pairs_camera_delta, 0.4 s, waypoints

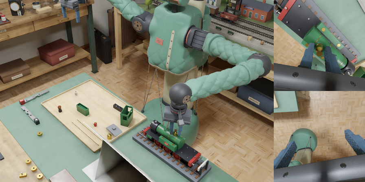R -410 -458 1810, 0 80 60, -79 -37 49, 110. L 168 178 1254, -1 80 60, -97 -14 18, 24. Base. Camera 1047, 1 -80 -60

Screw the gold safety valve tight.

R: position x=+0 y=+0 z=+0 rotation rx=-0.1 ry=+0.0 rz=+0.0 | L: position x=+0 y=-1 z=+0 rotation rx=+0.4 ry=-40.9 rz=-30.5 | base forward=+0 left=-1 turn_left=+0.0
